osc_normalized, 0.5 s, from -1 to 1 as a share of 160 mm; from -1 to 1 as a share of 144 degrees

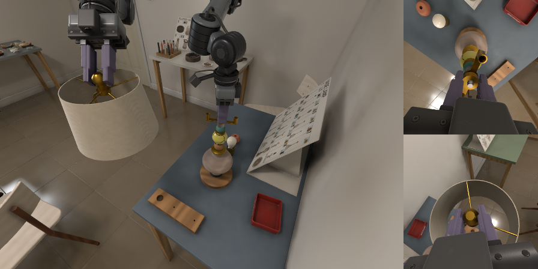R 774 -97 1261, 72 9 -69, 14 -99 1, 26. L 630 168 1070, 0 0 -100, 100 4 0, 27. Base. Camera 1105 138 1428, -73 -6 -68, -8 100 0

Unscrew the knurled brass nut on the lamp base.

[0.000, 0.000, 0.000, 0.000, 0.000, 0.000, 0.68, -0.002, 0.000, 0.001, 0.000, 0.000, 0.424, 0.75, 0.000, 0.000, 0.000]
